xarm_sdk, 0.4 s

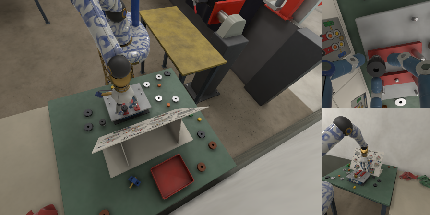R 540 -124 101, 1 -2 -100, -75 66 -2, 39, tips 0 -28 147, 24 14 146, -24 14 146. Base. Camera 914 -191 725, -42 31 -85, 42 90 12
arm.set_servo_cartesian([539.8, -123.9, 100.6, -178.8, -0.7, -131.3])
arm.set_gripper_position(236)
arm.move_thumb(0.0, -27.7, 146.6)
arm.move_index(24.0, 13.6, 146.3)
arm.move_middle(-24.0, 14.1, 146.1)
base.move(0.0, 0.0, 0.0)

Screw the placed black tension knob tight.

arm.set_servo_cartesian([539.7, -124.1, 100.0, -179.0, -0.7, -131.5])
arm.set_gripper_position(156)
arm.move_thumb(0.0, -22.4, 146.6)
arm.move_index(16.4, 9.1, 146.3)
arm.move_middle(-17.0, 9.6, 146.1)
base.move(0.0, 0.1, 0.0)
